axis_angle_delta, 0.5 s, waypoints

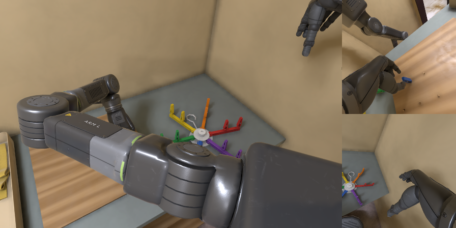R 435 45 506, -1 0 -100, 100 0 -1, 96, tips 15 -12 123, 21 106 124, 4 106 125, -13 107 122, -28 104 102. L 249 522 91, 0 0 -100, 63 78 0, 15, tips 15 -25 125, 15 -68 126, 6 -43 73, -10 -41 66, -21 -39 60. Base. Camera -176 200 741, 69 21 -69, 33 -94 4

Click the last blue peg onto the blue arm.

right position: 0.0 0.0 0.0; rotation: 0.72 -0.66 0.22 0.3
left position: 0.3 0.0 -3.4; gripper: 1.4; thumb: 0.0 -0.2 0.0; index: 0.0 0.2 0.0; middle: 0.0 0.0 0.0; ring: 0.0 0.0 0.0; little: 0.0 0.0 0.0
base: 0.0 0.0 0.0
